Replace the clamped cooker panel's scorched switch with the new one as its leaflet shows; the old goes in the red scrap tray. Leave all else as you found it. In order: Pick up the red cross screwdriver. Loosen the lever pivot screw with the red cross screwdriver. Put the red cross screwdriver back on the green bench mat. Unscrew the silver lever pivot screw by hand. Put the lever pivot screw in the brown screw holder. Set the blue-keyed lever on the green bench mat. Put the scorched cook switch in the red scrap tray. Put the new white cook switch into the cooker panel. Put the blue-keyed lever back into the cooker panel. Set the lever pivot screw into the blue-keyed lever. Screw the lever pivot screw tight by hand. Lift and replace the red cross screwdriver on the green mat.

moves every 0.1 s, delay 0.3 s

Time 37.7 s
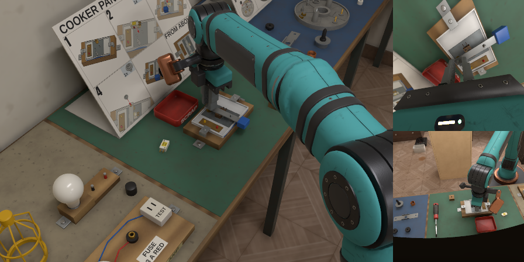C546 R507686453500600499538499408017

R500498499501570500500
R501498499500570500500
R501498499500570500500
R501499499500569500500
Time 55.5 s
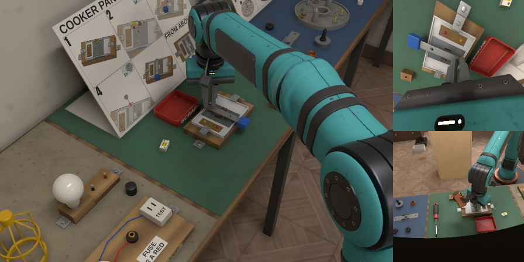C546 R507686453500600500402500483007

R501499498500431500500
R501499498499431500500
R501499499499430500500
R501499499499430500500
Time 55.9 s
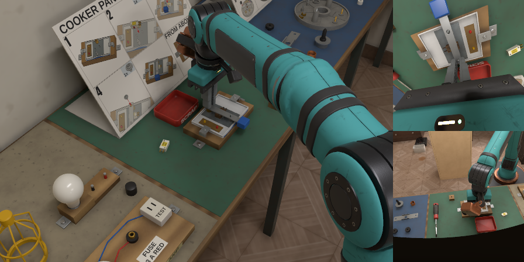C546 R507686453500600501454501411007

R501499499500430500500
R501499499500430500500
R501499499500431500500
R501499499500431500500
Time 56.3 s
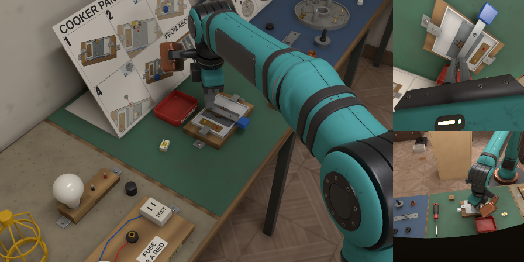C546 R507686453500600500533500406007

R501499499500431500500
R501499499500430499500
R501499499500440499510
R501499499500462499500
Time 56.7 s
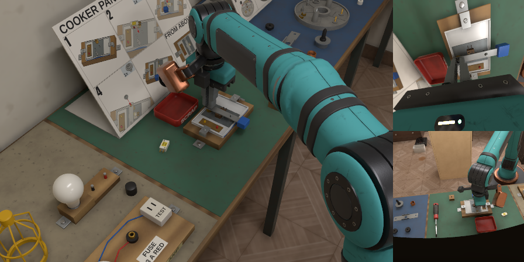C546 R507686453499600500591501459007

R501498499500493500500
R501498499500527500500
R500498499500551500500
R500498499500565500500
